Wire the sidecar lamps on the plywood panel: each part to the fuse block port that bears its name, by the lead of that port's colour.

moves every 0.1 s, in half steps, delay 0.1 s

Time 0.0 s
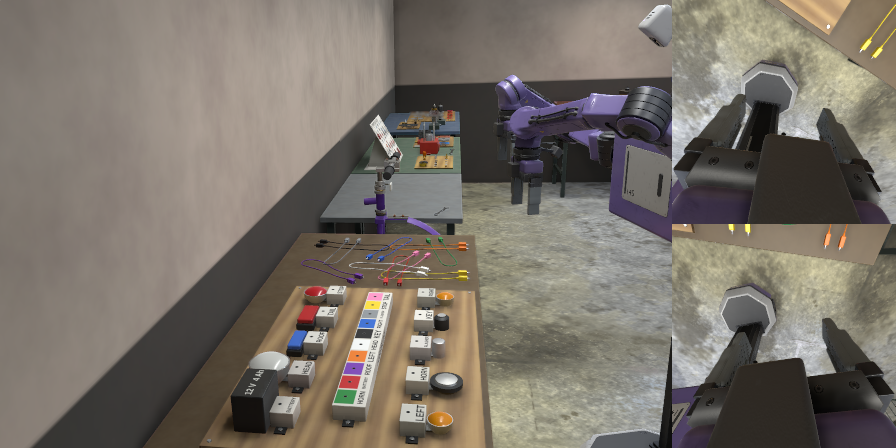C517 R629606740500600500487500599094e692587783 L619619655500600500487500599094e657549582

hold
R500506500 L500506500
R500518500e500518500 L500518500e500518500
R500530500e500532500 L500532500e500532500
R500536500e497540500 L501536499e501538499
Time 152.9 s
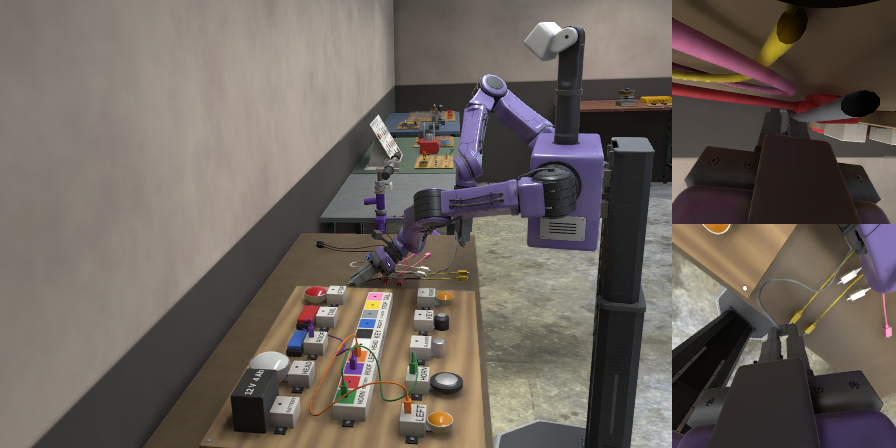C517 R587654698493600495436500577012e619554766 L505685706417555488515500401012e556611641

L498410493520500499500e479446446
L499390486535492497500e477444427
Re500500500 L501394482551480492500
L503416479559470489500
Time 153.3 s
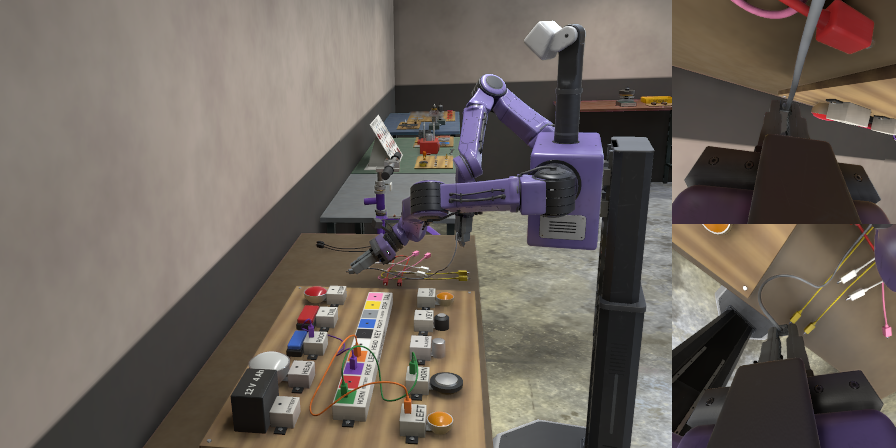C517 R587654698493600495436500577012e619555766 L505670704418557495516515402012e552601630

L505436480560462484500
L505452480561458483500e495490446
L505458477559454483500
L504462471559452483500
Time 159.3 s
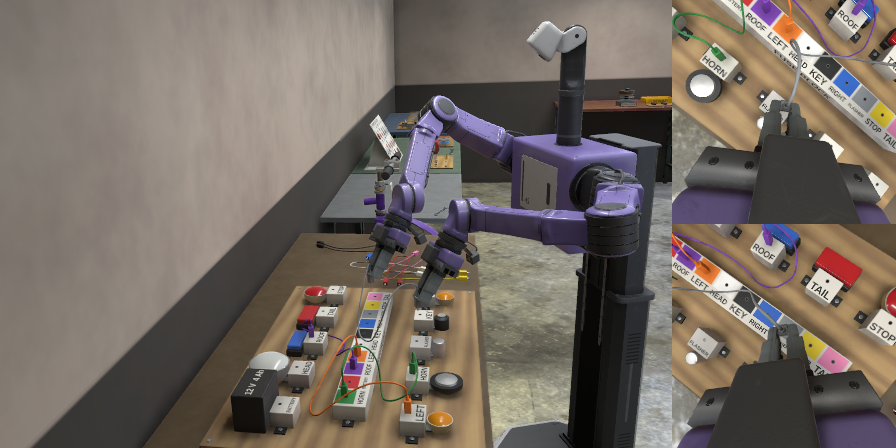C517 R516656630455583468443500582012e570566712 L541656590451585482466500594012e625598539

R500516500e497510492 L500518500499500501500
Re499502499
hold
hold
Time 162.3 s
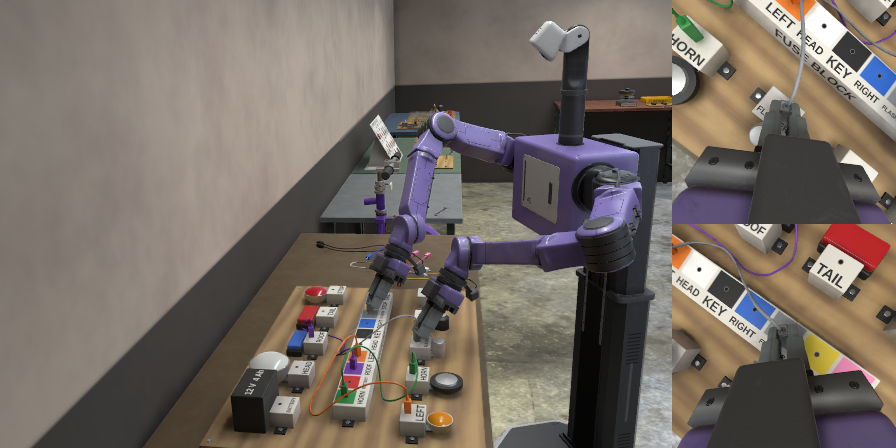C517 R516672630452581467443500582012e568574706 L541673590447583480465500594012e623605540

R500544500
hold
hold
R500528500 L497508500
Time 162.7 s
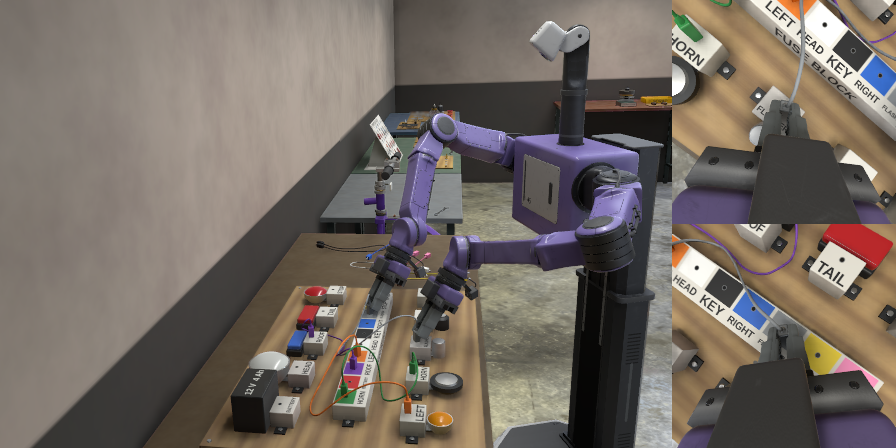C517 R516674630451581467443499582012e568575705 L541673589448584481466500594012e623604540

R500518500 L497504500
R500508500 L497502500
R500500500 L497498500
hold
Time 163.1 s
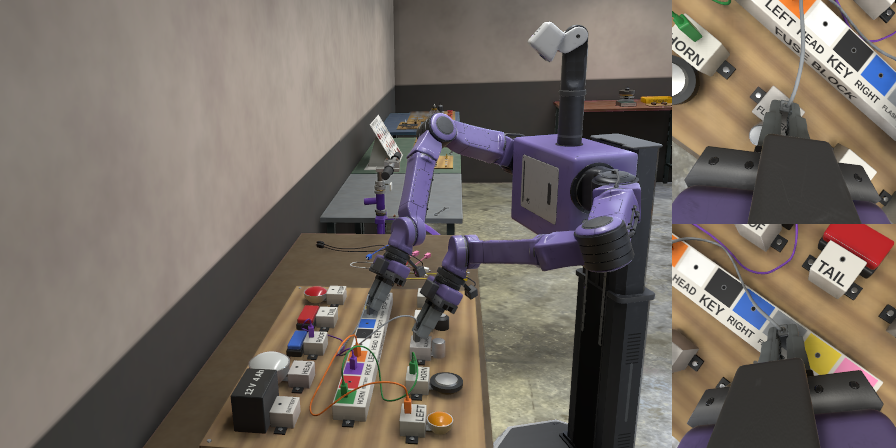C517 R516673630453582467443500582012e568574706 L541673589450585482466500594012e623604540

R500498500
hold
hold
R500502500 L499500501
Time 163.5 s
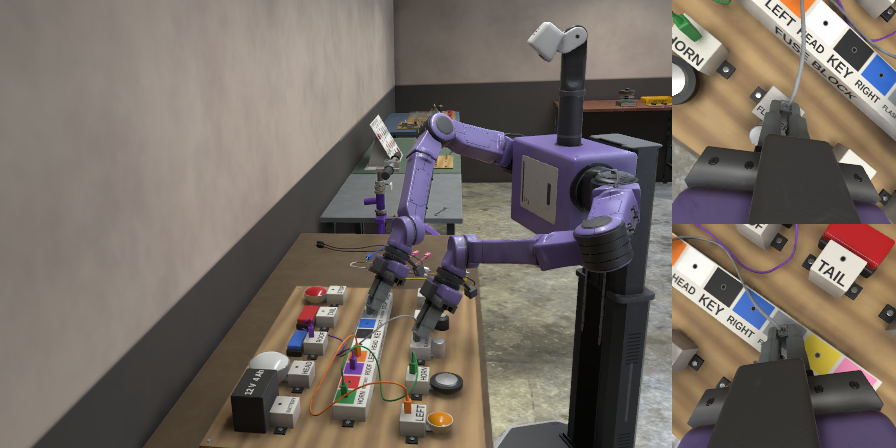C517 R515673630453583468443500582012e568574706 L541673589450585482466500594012e623604540

R500504500499500499520 L499502501501500501520
L499504501
hold
hold
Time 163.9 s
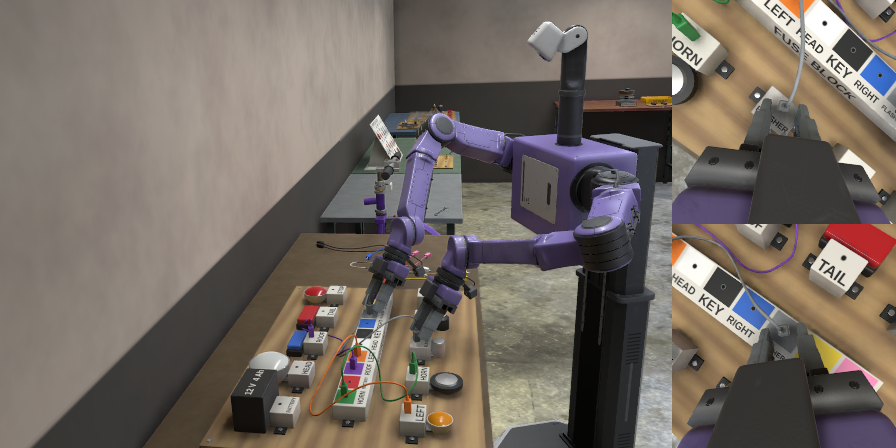C517 R515674630454583468443500582032e568574706 L541674590450585482466500594032e623604540

R503500500 L501500499
R504490501e499496507 L501496499
R506472503499498501500e501484514 L503490500
R507436504496496504500e510458528 L501484501501500501500
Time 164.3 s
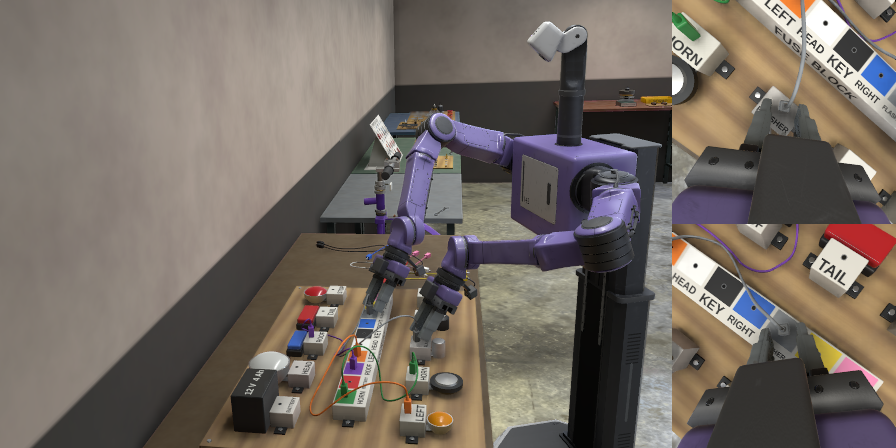C517 R516672630454582467443500582032e568573707 L541673589450585482466499594032e623604540

R510402509493496507500e519436539 L503476503502500504500
R511376521489504503500e527422557 L506464503503502508500
R509372535484516497500e530424568 L507448504503502511500
R498404550481534483500e522448568 L507434504504502514500
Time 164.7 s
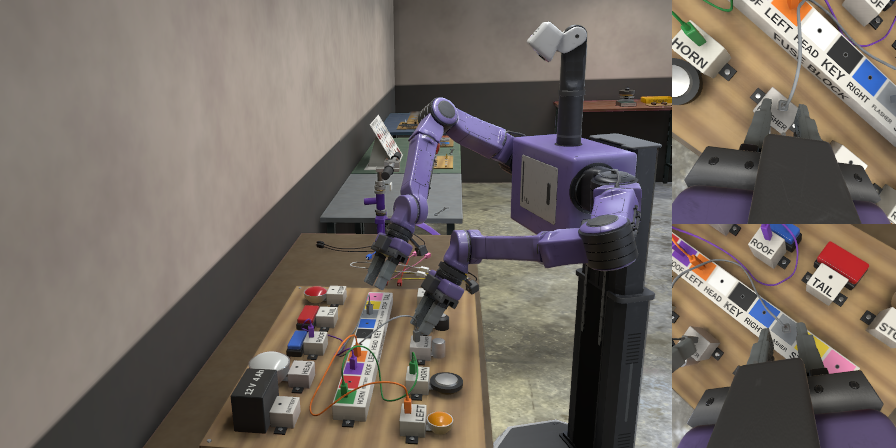C517 R518653633451579463444504583032e572561716 L542667590446583484467496594032e626602538

R490448559479548470500e509476562 L506420505504504517500
R484488559477556460500e493504553 L510410504501508517500
R483504552475556456500 L511404502498512511500
R485512546474556455500 L515416498489522498500
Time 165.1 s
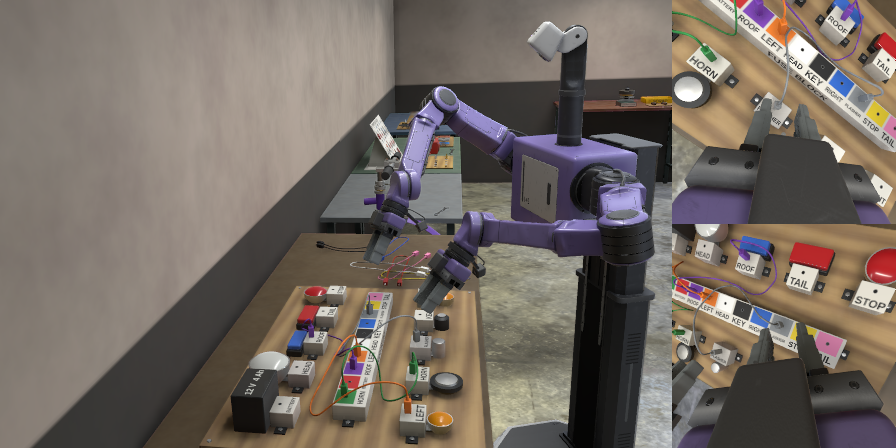C517 R516646643457584466475526593032e573559726 L544652591438577487471493595032e633599536

R487514545472556453500 L518432495482532484500
R488514543472556453500 L520448493479540473500
R488514543474554452500 L520456493479542467500
R486514542474552452500 L521458492483544465500
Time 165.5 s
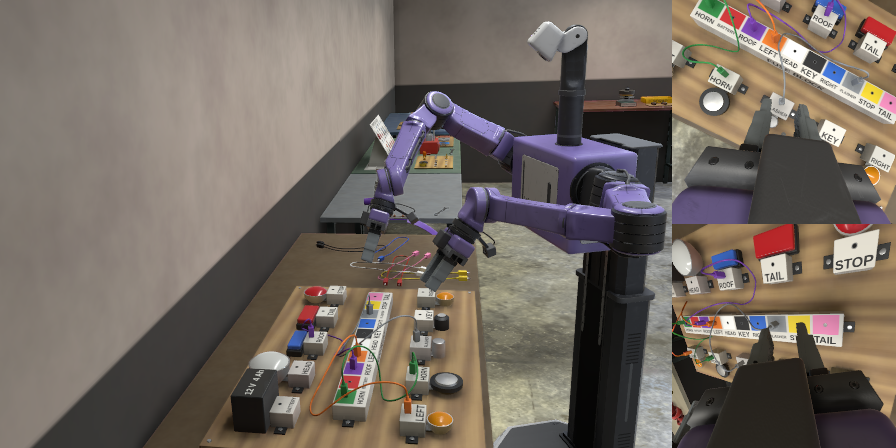C517 R513649650471588463518543589032e570563734 L547641590446584491493506600032e636594535

R486514542474552452500e488540549 L522460490486546465500e496488502
R485512543475554453500e490540547 L524462489493546466500
R487512545475554453500 L524464489497546468500
R485512546476554452500 L522466488501546472500
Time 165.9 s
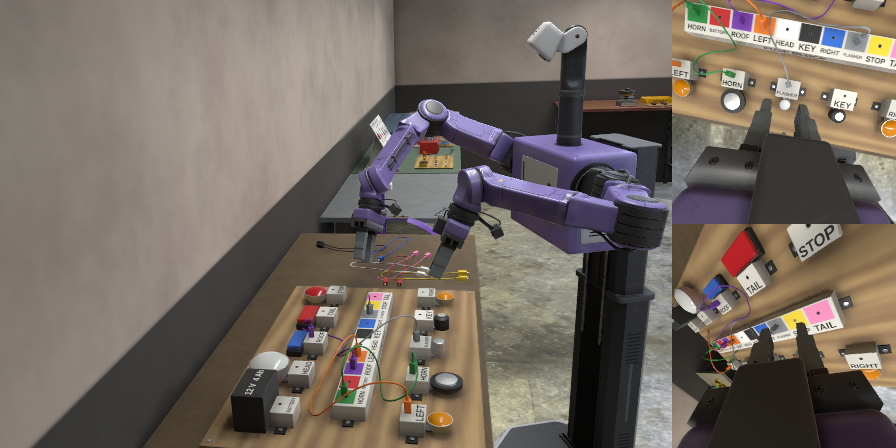C517 R511651658484589457558544569032e568570743 L551633588463593499523511597032e636592535

R484512545476554452540 L521468489503544473540
R482512546476554452540 L519470491505540477540
R483512549479554451540 L518472492506536481540
R480514555479554451532 L518472492506530487526
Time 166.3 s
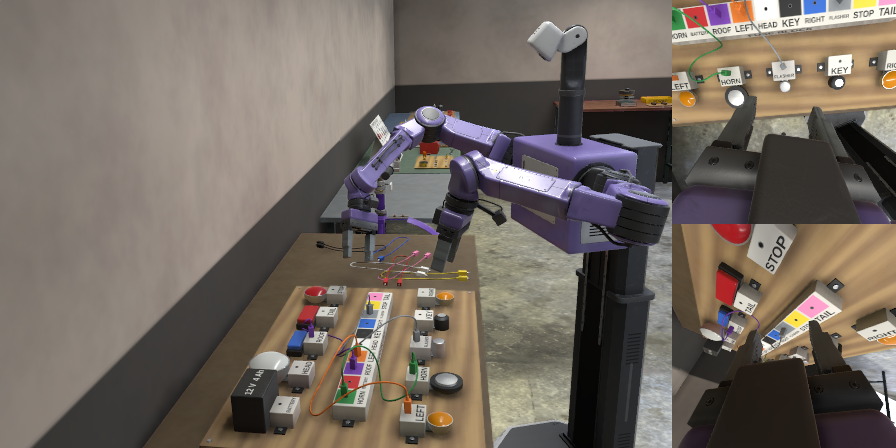C517 R508653667494585447588530538072e568576749 L555628586478597509549503587077e636590535

R476514559482554451500e502536534 L518472489505526488500
R472516566484550455500 L516472488503520494500
R469518572487546464500 L514474488500516497500
R473518565492534476500 L509478490
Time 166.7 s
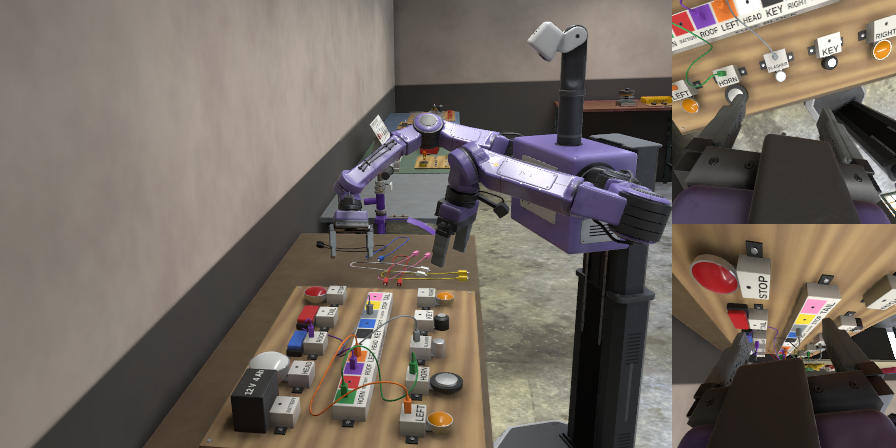C517 R503656678499580440600505505094e569582755 L558623584484598514561499580094e637589535

R480514549495522487500 L507484493499504501500
R489506527
R495504512501504499500
L500500500
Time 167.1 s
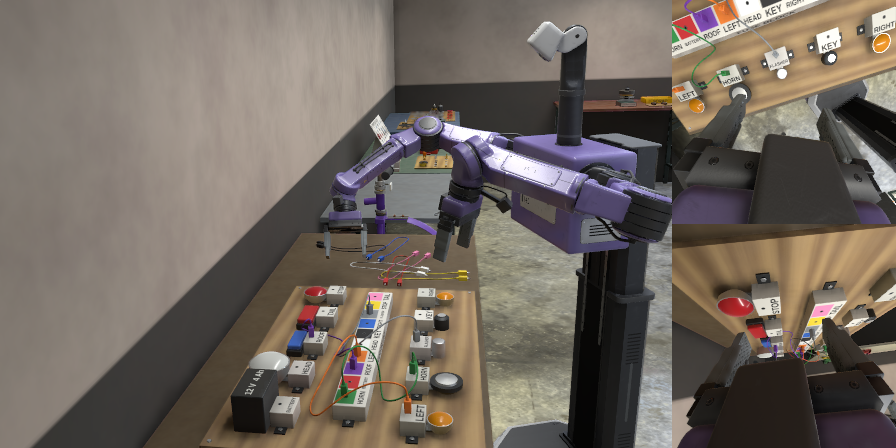C517 R501658685498578438600499495094e570583758 L559621583483598514562499578094e638589535

hold
hold
hold
B500500493
B500500479
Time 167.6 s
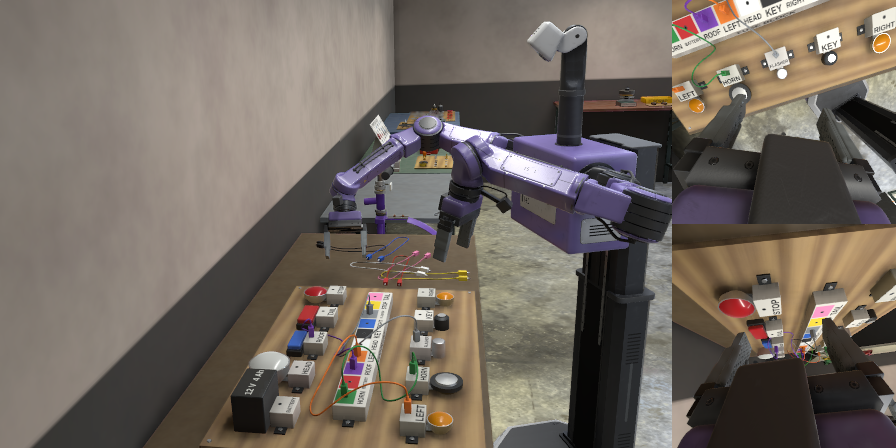C517 R501658685497579439600499495094e570583758 L558621583483598514562499578094e637589535

R500500503 B500500462
R500500506 L499500504 B500500448
B500500437
R502500504 L499498504 B500500429
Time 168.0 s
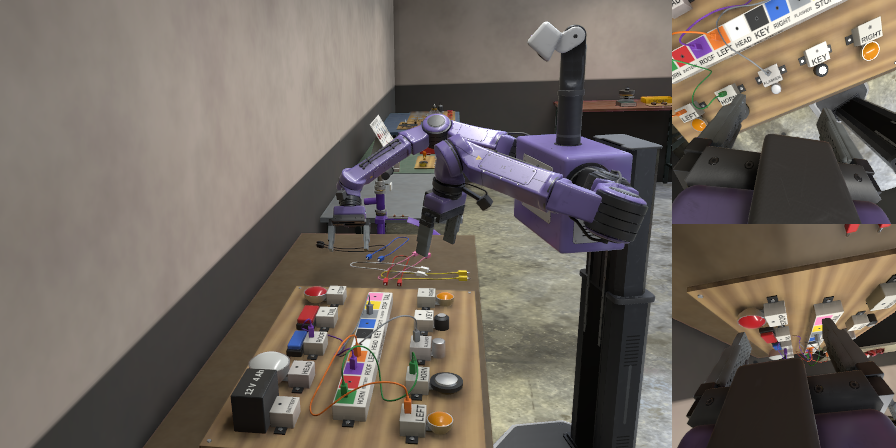C517 R504658706489579440598499482094e582583769 L548621598485598516572499569094e620589539

B500500423
R501498501 B500500422
L501500501 B500500423
B500500428
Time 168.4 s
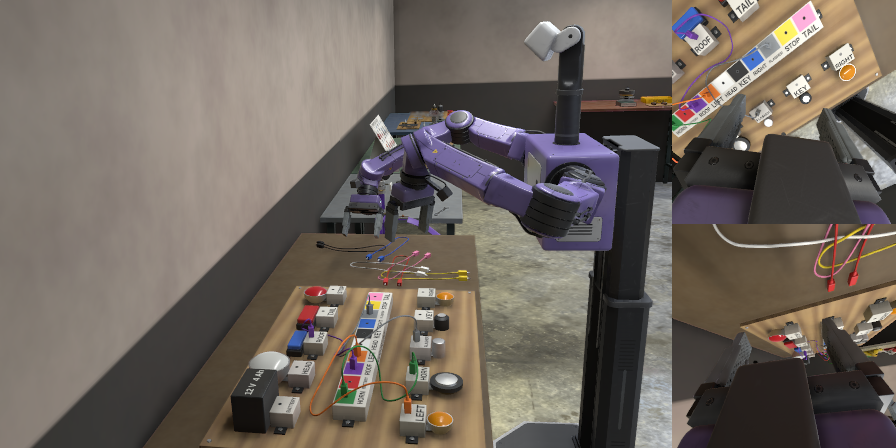C517 R516658740477579443592499461094e606583784 L535621624489598519585499552094e593589551

B500500436
B500500447
R500500497 B500500460
R498500496 B500500475
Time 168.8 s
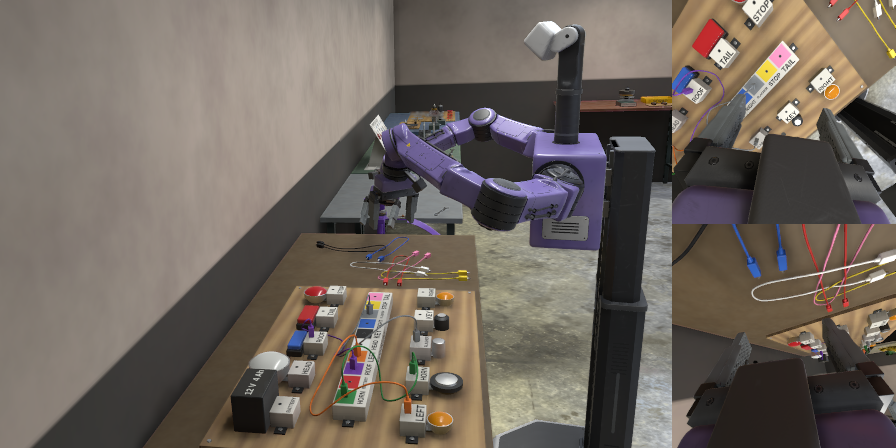C517 R529658762468579447585499447094e625583791 L530621645492598520592499538094e575589564

L500500497
R497500494 L500500494
hold
hold
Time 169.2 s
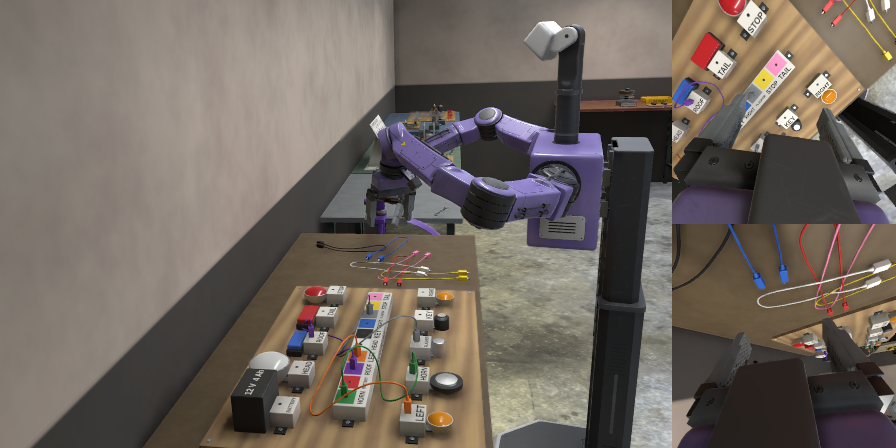C517 R530658763467579448584499446094e626583791 L529621646493598520593499537094e574589565

hold
hold
R500510497499500501460
R500526492494500503460
